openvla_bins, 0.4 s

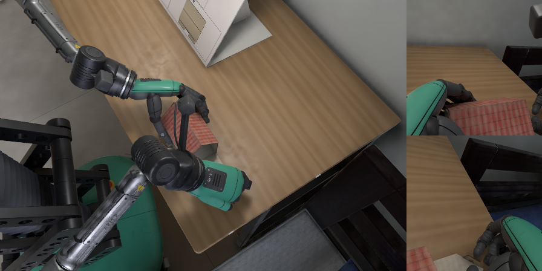R 40 94 668, 3 25 97, 97 23 -9, 5, tips 18 33 106, 18 61 108, 6 43 74, -10 40 66, -21 39 59. L -37 -16 686, 44 82 36, -86 51 -11, 71, tips 16 -4 125, 21 -91 125, 4 -90 125, -12 -85 122, -27 -90 109. Base. Camera 659, -3 -42 -91

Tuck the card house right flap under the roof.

131 132 136 125 140 123 13 128 128 128 128 128 128 128 128 128 128 128 128 128 128 128 128 128 128 128 128 128 149 128 128 128 128 128 128 128 128 128 128 128 128 127 129 128 128 128 128
